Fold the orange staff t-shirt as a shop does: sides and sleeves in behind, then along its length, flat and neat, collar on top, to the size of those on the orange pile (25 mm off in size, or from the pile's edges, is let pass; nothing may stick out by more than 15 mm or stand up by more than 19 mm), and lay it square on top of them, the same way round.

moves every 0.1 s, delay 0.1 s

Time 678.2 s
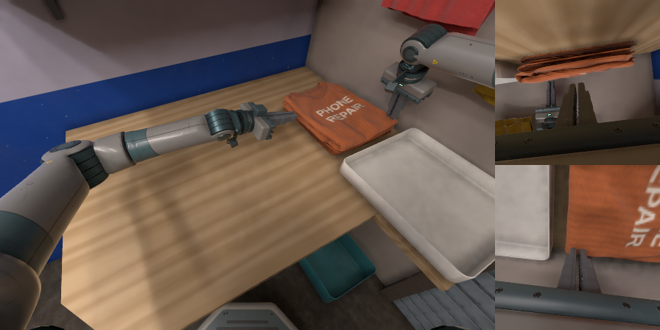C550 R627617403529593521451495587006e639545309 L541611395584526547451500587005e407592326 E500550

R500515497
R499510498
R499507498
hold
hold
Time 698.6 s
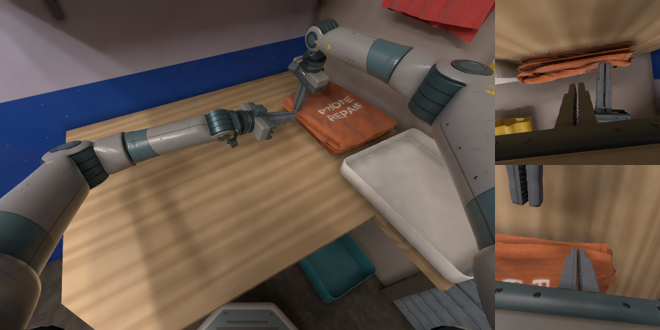C550 R549623421494599515452484586004e595554337 L541611395584526547451499587005e407593326 E500550

R499497499
R499490499
R500483498500500500518
R504475494499500500500
R509472488498500499500
R513475482496500498500
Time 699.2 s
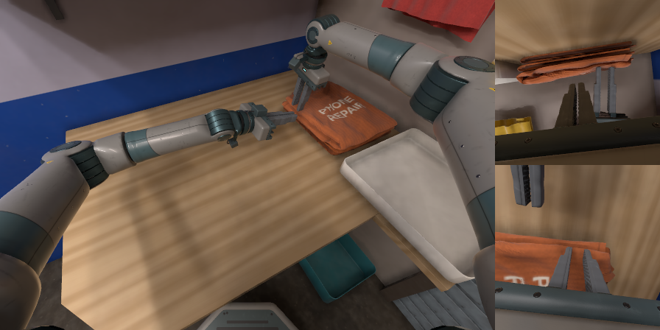C550 R549620421494599514452484586022e595552336 L541611395584526547451500587005e407593326 E500550

R515482478495500498500
R517490473494500498500e515491494 Le500498501
R518494470494500498500
R518495472494500498500
R515496475
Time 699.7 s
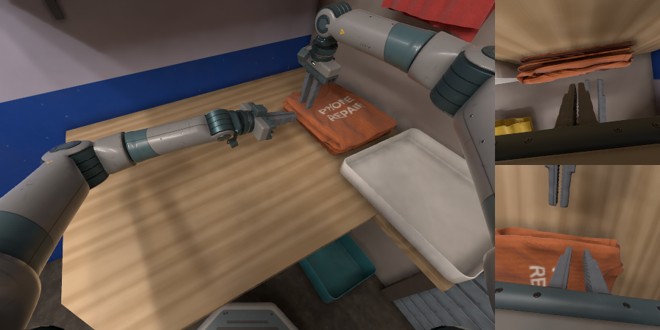C550 R554613413496600509452491587022e602547334 L541611395584526547451500587005e407592326 E500550

R509498483
hold
R501499495499500500500
hold
hold
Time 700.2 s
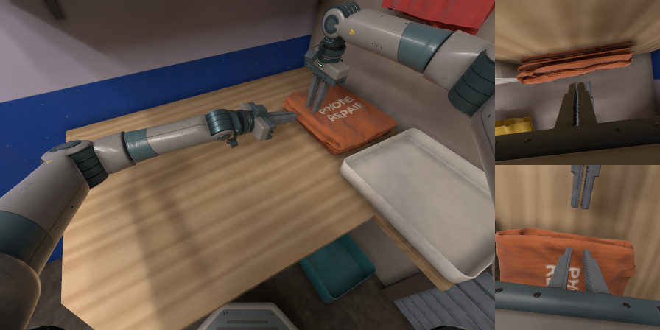C550 R558612407498600505452494587022e607546332 L541611395584526547451500587005e407592326 E500550

hold
R501501496498500499506
R502505494496499498500
R501512493
R499519494
R497524495
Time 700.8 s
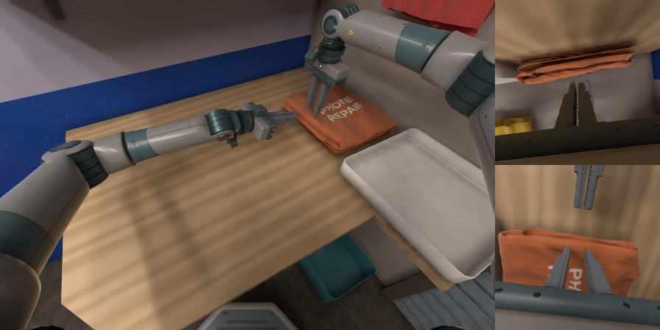C550 R559614406499600502451498587028e606546333 L541611395584526547451500587005e407592326 E500550

R496525496
R496521497
R496516497
R497511497
hold
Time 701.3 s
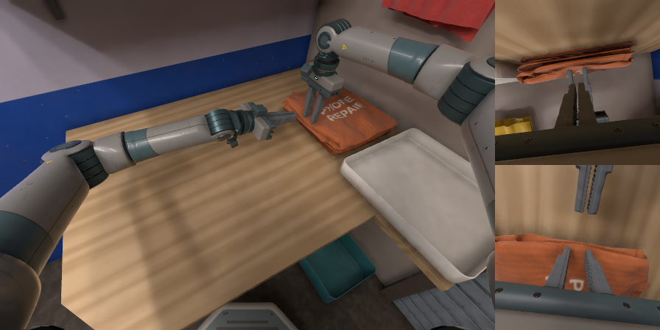C550 R558622405499600501451499587028e605551333 L541611395584526547451500587005e407592326 E500550

R499504498
R499503498
R499501498
R499498498
R499491498
R499484498
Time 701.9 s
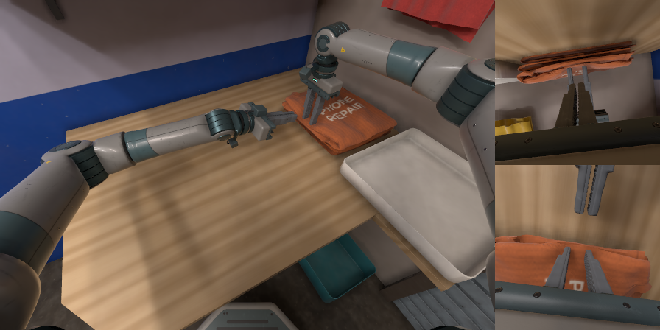C550 R557623405500600502451498587028e605551333 L541611395584526547451500587005e407592326 E500550

R501477495
R504474492
R508476488
R510481485
R513487482
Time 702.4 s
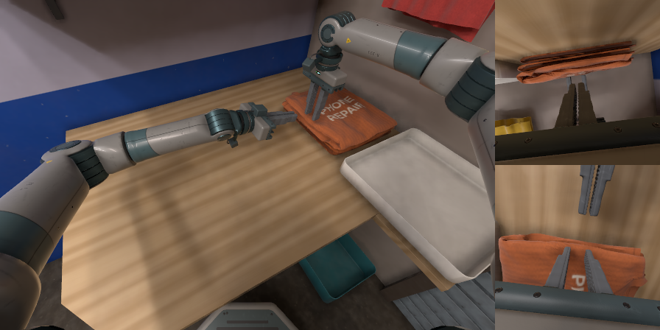C550 R558616403499600501451499587028e607548332 L541611395584526547451500587005e407592326 E500550

R515491479
R515495477
R516497476
R516499476
R515502477
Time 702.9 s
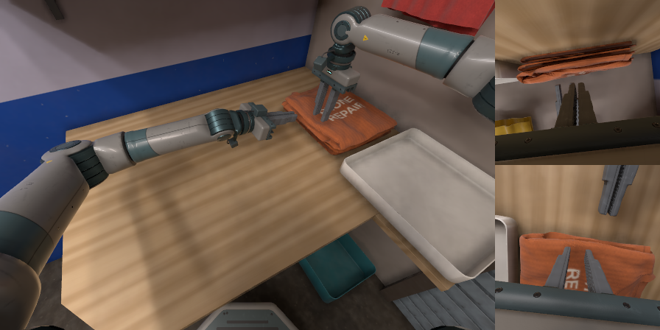C550 R564613396499600502451498587028e616546327 L541611395584526547451500587005e407592326 E500550

R510510482
R504518488
R499523492
R496524495
R496520495
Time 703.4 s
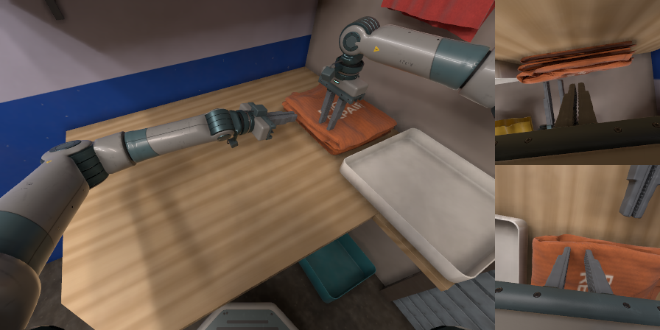C550 R567617390499600501451499587028e622549323 L541611395584526547451499587005e407592326 E500550

R496516495
R497511496
R498507498
hold
hold
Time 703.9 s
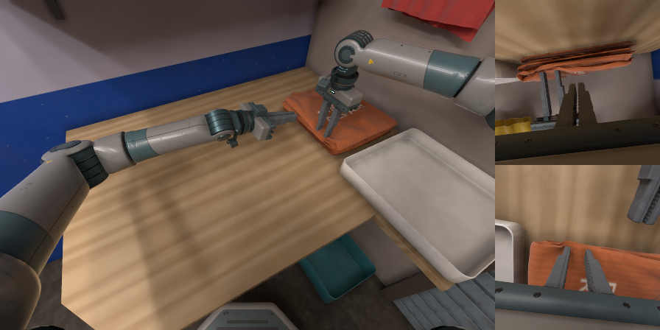C550 R566623389499600501451498587028e623552324 L541611395584526547451499587005e407592326 E500550

R499502498
R499499498
R499492498
R499484498500500500490
R501475497500500500490
R503469496
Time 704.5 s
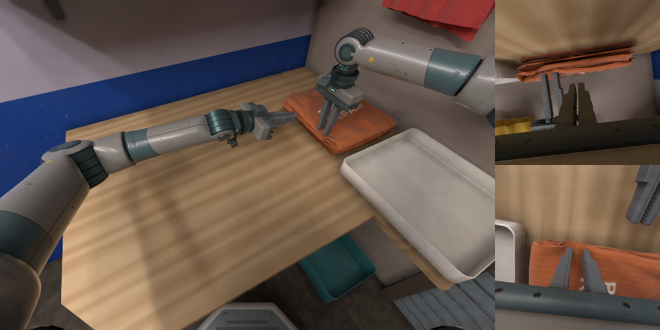C550 R566621389499600501451499587018e622551323 L541611395584526547451500587005e407592326 E500550

R506472492
R509480488
R513487482
R517492478e519494485
R517495477
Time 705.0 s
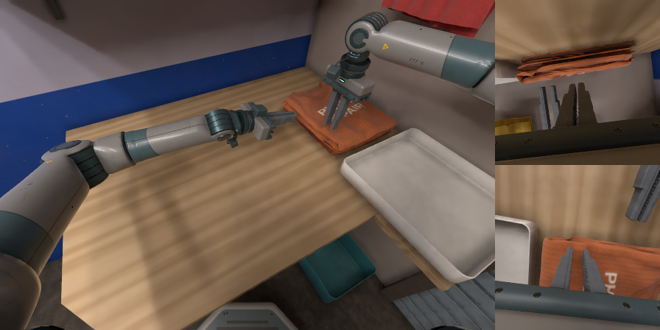C550 R569613385499600501451498587018e626547321 L541611395584526547451500587005e407592326 E500550

R515496479
R509497485
R505498491
hold
hold
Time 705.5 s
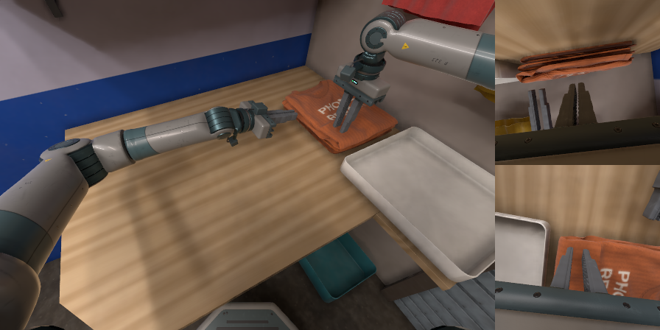C550 R574610379499600501451498587018e632544316 L541609395584526547451499587005e407591327 E500550

hold
R503502491500501500496e505499496
R506507484
R506515483
R504522487
R500526492
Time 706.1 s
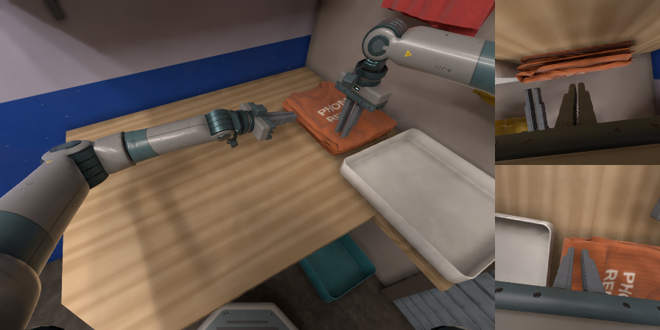C550 R576614376499600501452499588014e635546313 L541611395584526547451500587005e407593326 E500550

R498527494
R498523494
R498517495
R499511496
hold
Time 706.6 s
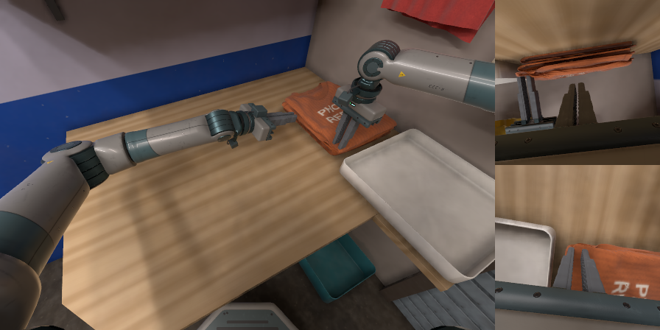C550 R576623374499600501452498588014e636550312 L541611395584526547451500587005e407593326 E500550

hold
hold
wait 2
R500504497
R500501497
R500494497
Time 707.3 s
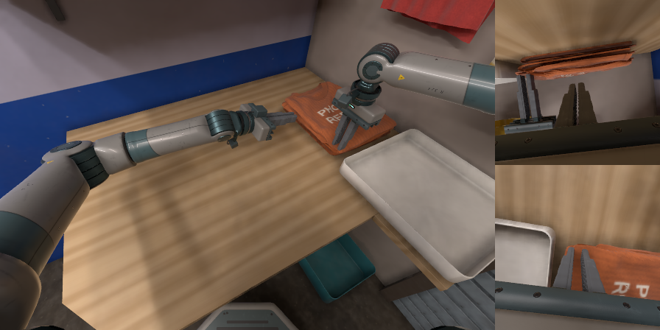C550 R576624374499600503452497588014e637551313 L541611395584526547451500587005e407593326 E500550

R499486498
R499479502
R498473507
R497475512
R496479516
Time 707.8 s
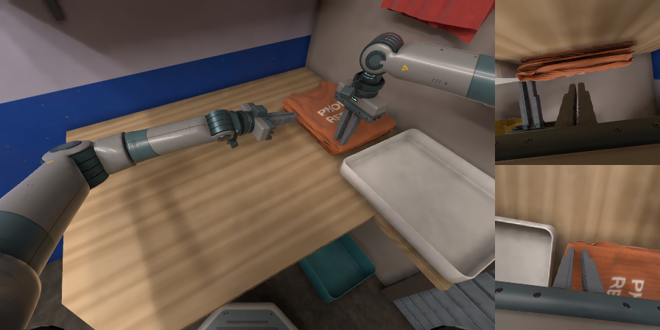C550 R575618375499600501452498588014e636549313 L541611395584526547451499587005e407593326 E500550

R496486520
R495490524
R495494527
R495496527e479498517
R495499528e478499517
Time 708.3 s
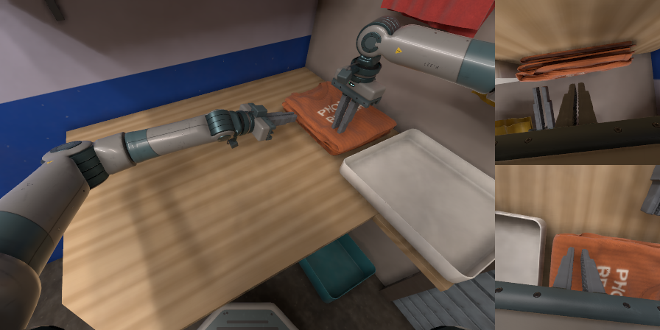C550 R574614383499600501452499588014e631547317 L541611395584526547451500587005e407593326 E500550

R496502526e478500517
R497510518e483505513
R497518509
R498524501
R499524498
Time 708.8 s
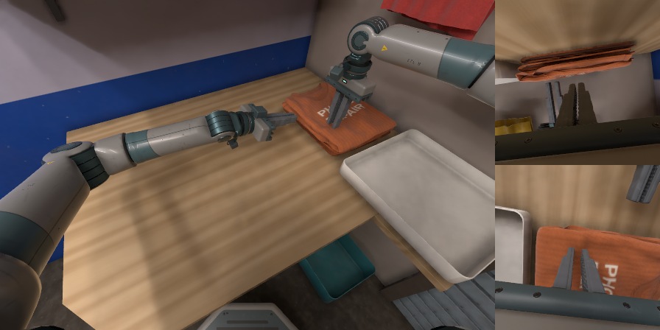C550 R573617391499600501452499588014e625547322 L541612395584526547451500587005e407593326 E500550

R499520496
R499516497
R499511497
hold
R499505497
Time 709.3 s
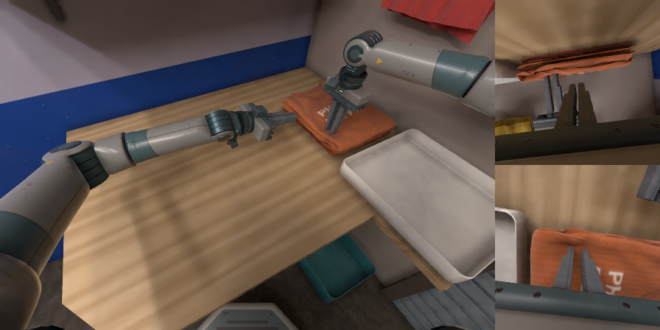C550 R573624391499600502452498588014e625551322 L541611395584526547451499587005e407593326 E500550

hold
R499503498
R499500498
R499493498
R499487498
R499487498
hold
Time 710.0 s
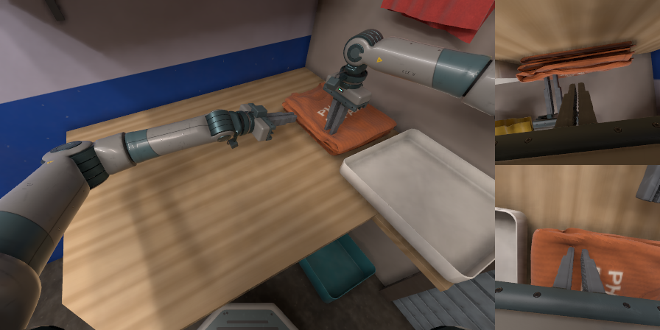C550 R573622391500600501452499588014e625550322 L541612395584526547451500587005e407593326 E500550

R499494498
hold
hold
hold
R500493500
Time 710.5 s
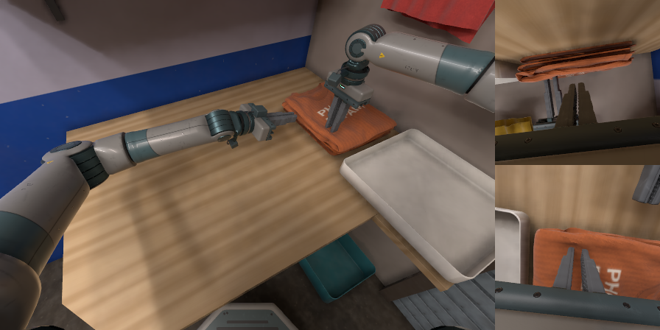C550 R573620390499600501452499588014e625549322 L541611395584526547451500587005e407593326 E500550

R501486501
R502479503
R503475505
R504475507502500500500
R505476510503500499500
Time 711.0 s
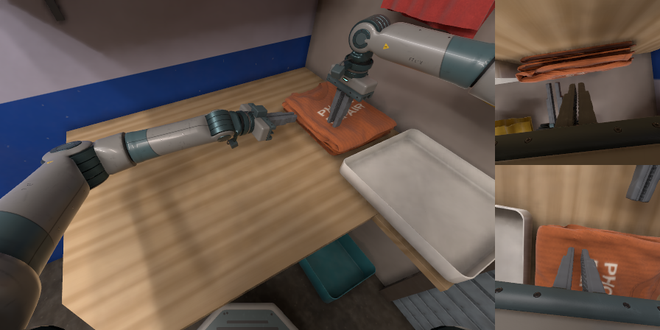C550 R573615392499600501452499588014e625547322 L541611395584526547451500587005e407593326 E500550

R506477511504500498500
R507478513504500498500
R509479515504500498500
R510480517504500498500
R512481519505501498500
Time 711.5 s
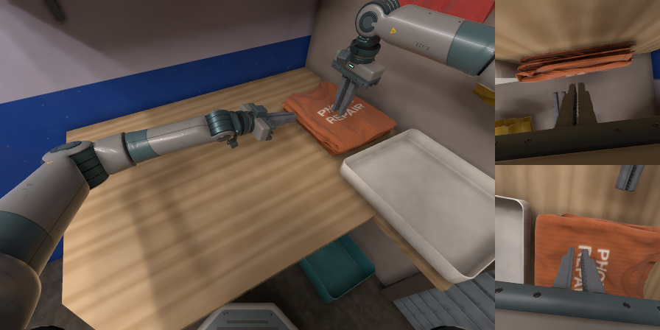C550 R576607397501600506452495587014e624543322 L541611395584526547451500587005e407593326 E500550

R512482520505500498500
R514483521505501498500
R515484523504500497500
R517485525504500497500
R518486527505500497500
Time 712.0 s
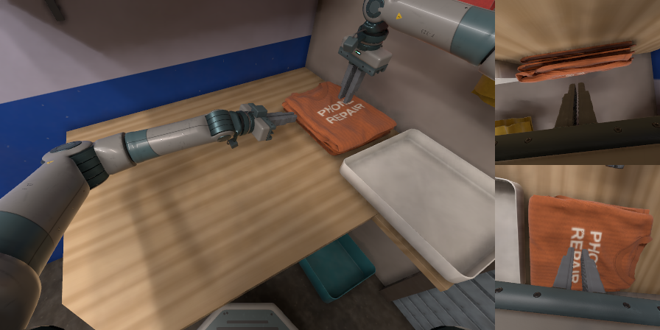C550 R582600405504599511452492587014e622540323 L541611395584526547451499587005e407593326 E500550

R519488528505500498500
R520490529505501498500
R520492529504501498500
R518493527504500498500
R516495525504500498500
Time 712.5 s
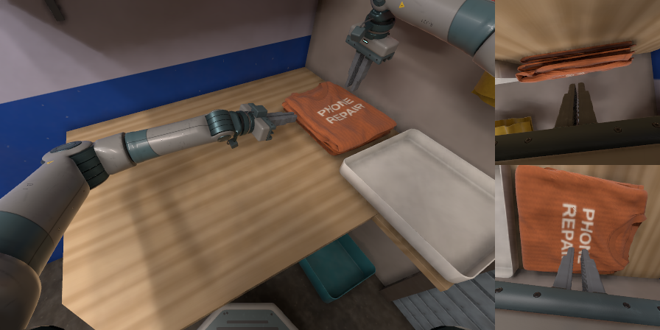C550 R589597416506598516452488587014e618538326 L541611395584526547451499587005e407593326 E500550

R514496521
R511497517503500498500
R509498513
hold
hold
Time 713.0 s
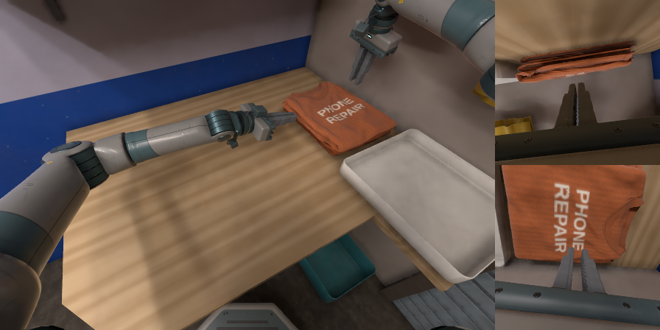C550 R594596424508598520452486587014e613538328 L541611395584526547451500587005e407593326 E500550

hold
hold
hold
R500500502502500500493
R500501506503501500500
R500503512505501500500
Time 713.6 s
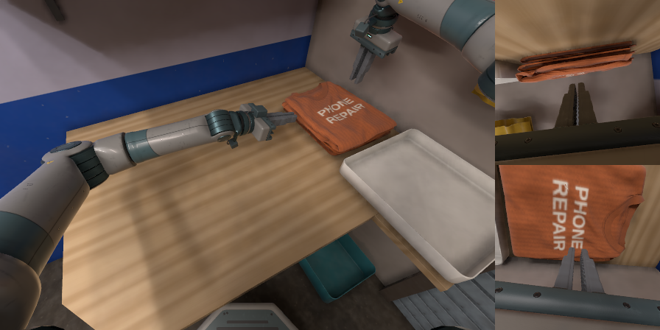C550 R595596425508597521452485586005e612538329 L541611395584526547451500587005e407593326 E500550

R500504518506501501500
R500506523508501501500
R500508525509501501500
R500510526510501501500
R500511527510501501500
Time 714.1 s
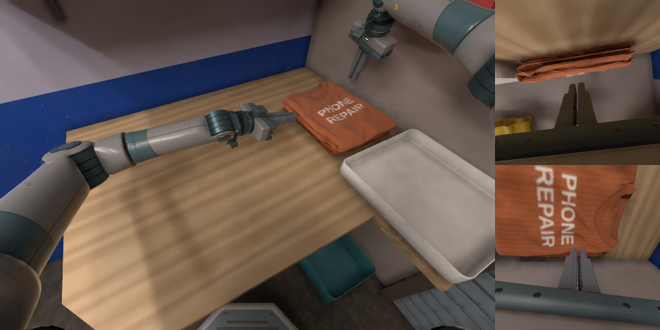C550 R595599433507595529453478585005e610540330 L541611395584526547451500587005e407593326 E500550

R500511527510501501500
R500511527510501501500
R500512526511501501500
R500513525511501501500
R500514525511501501500
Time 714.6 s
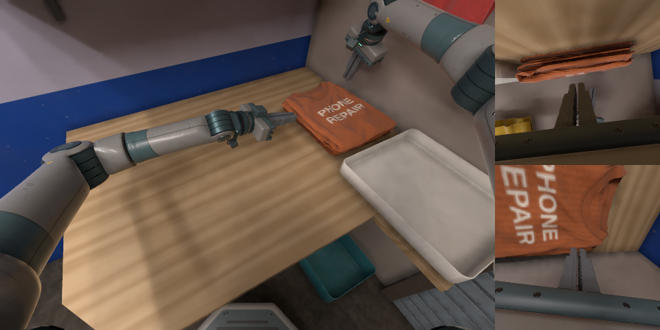C550 R595604444506591541455466583005e607545332 L541611395584526547451500587005e407593326 E500550

R500514524510501502500
R500515524510501502500
R500515523510501502500
R500515521509501501500
R500515517508501501500
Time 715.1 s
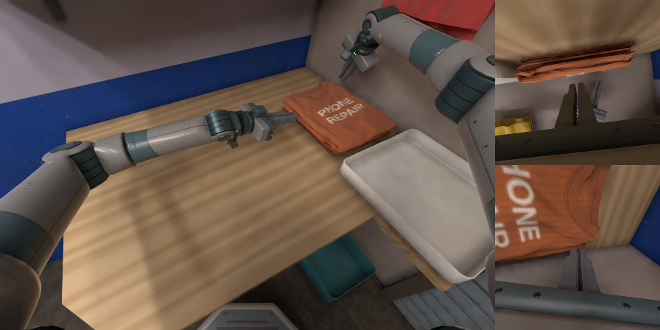C550 R595610453504585552457455578005e604550333 L541611395584526547451500587005e407593326 E500550

R500517512
R501520506
R502521503
R502521501
R502518500501500500500
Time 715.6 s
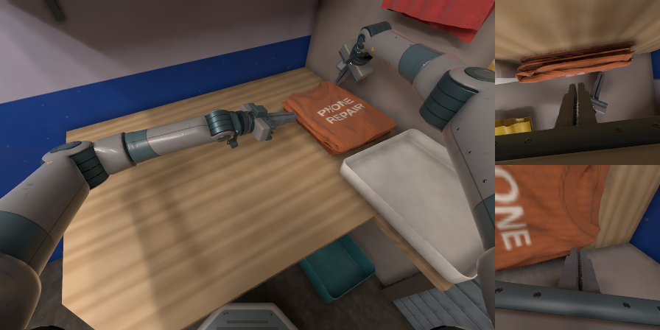C550 R596617458504583556458450576005e601556334 L541611395584526547451500587005e407593326 E500550

R502514499
R501509498
hold
R500503497500500500497
hold
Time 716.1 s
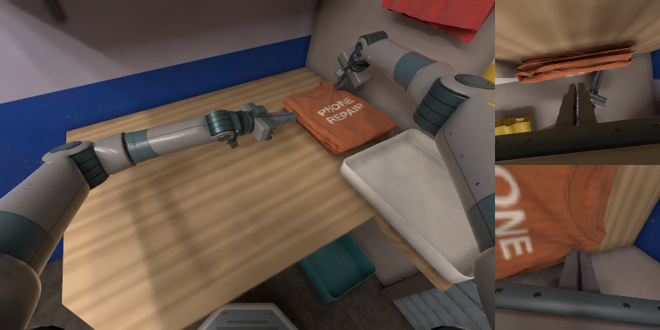C550 R597622459504582557458450575003e599559335 L541611395584526547451499587005e407593326 E500550

R500499498500500500507
R500495498
R500488498
R500482496
R501476493498500499500
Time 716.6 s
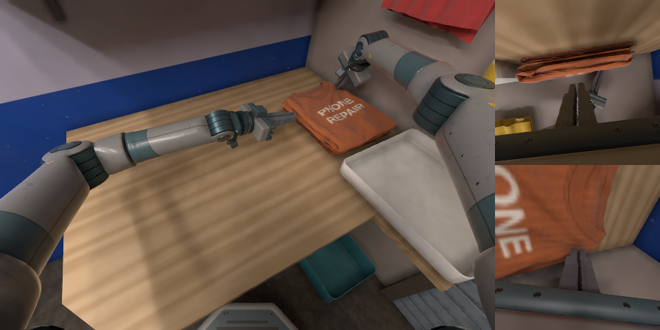C550 R597621459504582557458450576004e599559335 L541611395584526547451500587005e407593326 E500550

R502475490497500498500
R501481491
hold
hold
R499497497
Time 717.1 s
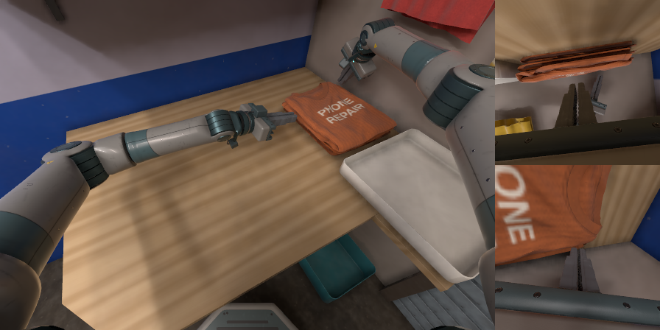C550 R598615457505584555457452577004e601554334 L541611395584526547451500587005e407593326 E500550

hold
hold
R502498491498500499500
R505498485497501497500
R508498480495501496500
R509497477495501496500
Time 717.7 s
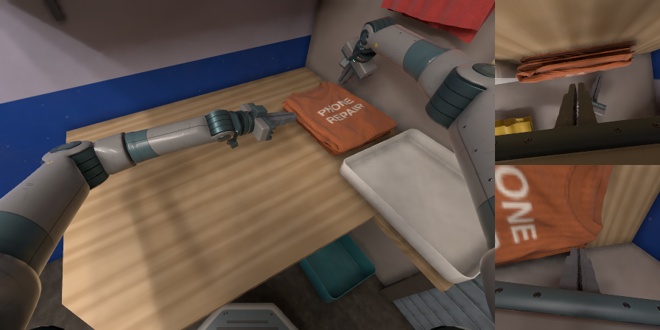C550 R598614455506584553457454578004e603554334 L541611395584526547451500587005e407593326 E500550

R508497476494500496500
R508499477494500496500
R506506483
R505513490
R504518496
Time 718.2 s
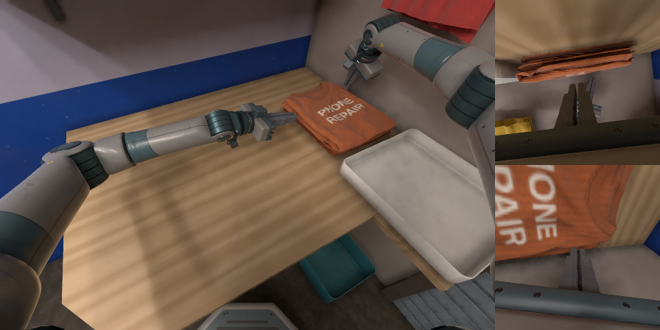C550 R601614448511587548455462581004e609552331 L541611395584526547451500587005e407593326 E500550

R503520499
R502517500
R501513499
R501508499
R501506498
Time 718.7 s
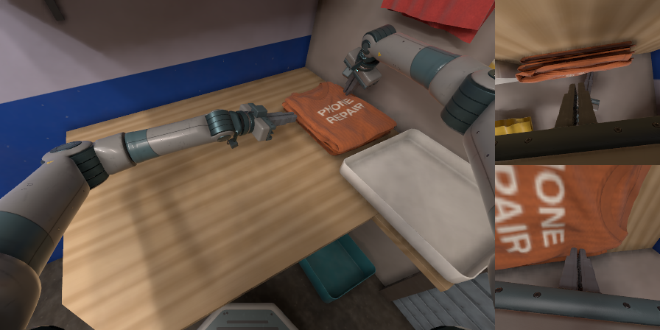C550 R603621447511588547455463581004e609555331 L541611395584526547451500587005e407593326 E500550

hold
R500502499
R500500499
R500497499
R500490498
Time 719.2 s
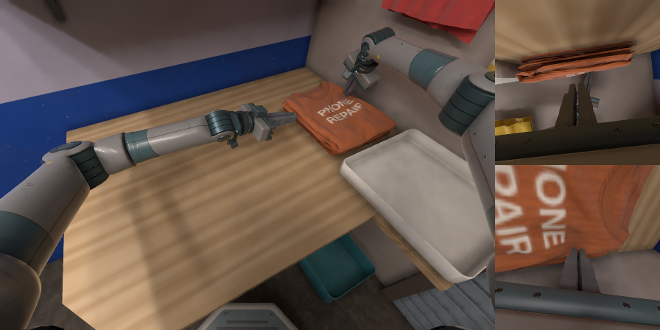C550 R603622447511588547455463581004e608556331 L541611395584526547451500587005e407593326 E500550

R500483498500500500504
R500477494499500499500
R499473489498500499500
R497473484496500498500
R496476480495500499500
